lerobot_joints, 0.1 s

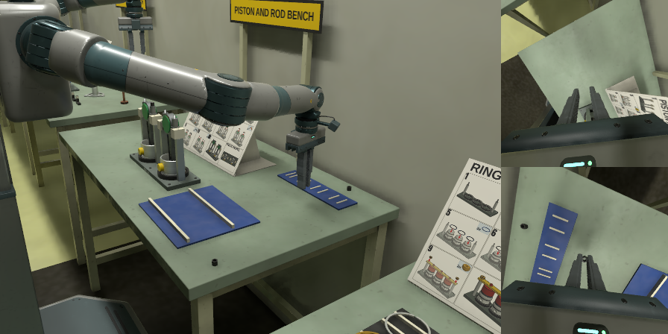R joints 71 53 -80 75 80 -81 -81, 670 -469 66, 1 0 -100, -98 -22 -1, 12. L joints 113 67 -100 117 104 -96 123, 500 383 327, 0 -1 -100, 96 -29 0, 26. Torso joints 802. Base. Camera -129 -1360 604, 52 77 -38, 83 -56 1
{"right_j1.pos": 71.2, "right_j2.pos": 52.8, "right_j3.pos": -80.5, "right_j4.pos": 74.8, "right_j5.pos": 80.0, "right_j6.pos": -81.0, "right_j7.pos": -80.7, "right_grip.pos": 10, "left_j1.pos": 113.4, "left_j2.pos": 66.6, "left_j3.pos": -99.5, "left_j4.pos": 116.7, "left_j5.pos": 103.7, "left_j6.pos": -96.2, "left_j7.pos": 123.4, "left_grip.pos": 20, "t1.pos": 801.8, "forward.pos": 0.0, "left.pos": 0.0, "turn_left.pos": 0.0}

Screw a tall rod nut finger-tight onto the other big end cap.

{"right_j1.pos": 76.1, "right_j2.pos": 55.5, "right_j3.pos": -81.4, "right_j4.pos": 86.9, "right_j5.pos": 82.3, "right_j6.pos": -86.2, "right_j7.pos": -89.0, "right_grip.pos": 0, "left_j1.pos": 113.4, "left_j2.pos": 66.6, "left_j3.pos": -99.5, "left_j4.pos": 116.6, "left_j5.pos": 103.7, "left_j6.pos": -96.2, "left_j7.pos": 123.4, "left_grip.pos": 20, "t1.pos": 801.1, "forward.pos": 0.1, "left.pos": -0.1, "turn_left.pos": 0.0}
